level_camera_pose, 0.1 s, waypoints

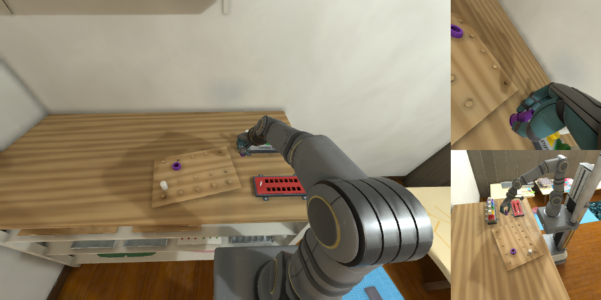R 72 484 465, 0 100 0, -40 0 92, 13, tips 13 25 104, 20 51 105, 5 51 105. Base. Camera 583, 0 72 70, 100 0 0
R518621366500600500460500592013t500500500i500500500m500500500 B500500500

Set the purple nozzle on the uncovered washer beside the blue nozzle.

R535618374500600500457500591001t501512496i499493498m500494498
